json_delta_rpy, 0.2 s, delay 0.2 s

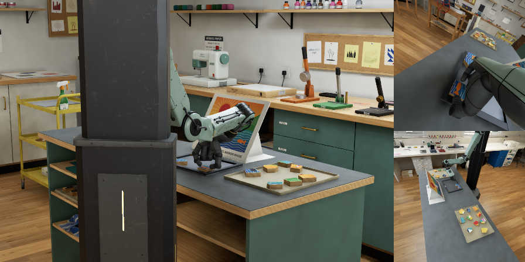R 560 -160 22, -17 15 -97, 64 76 0, 30, tips 22 23 129, 22 90 131, 8 54 84, -13 49 75. Base. Camera -1591 -321 599, 98 9 -20, 9 -100 0

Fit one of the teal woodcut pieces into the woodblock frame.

{"arm": {"position": {"x": -0.1, "y": -0.1, "z": 4.7}, "grip": 0.25, "middle": {"middle_x": 0.0, "middle_y": -0.4, "middle_z": 1.4}}}
